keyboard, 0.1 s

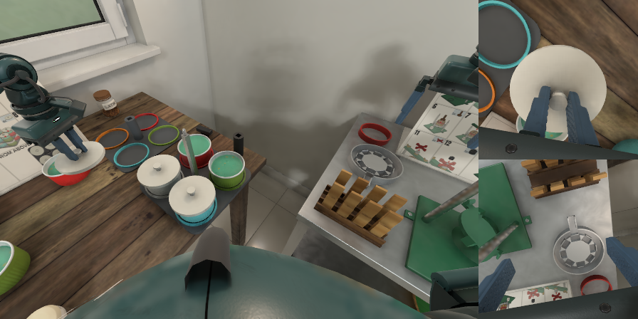R 390 244 306, 0 100 0, -78 0 62, 110. L -425 364 359, -1 100 0, -23 0 -97, 20. Base. Camera 492, 0 74 67, 100 0 0

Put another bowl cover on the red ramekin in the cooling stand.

L> d22 w8 e1 x8
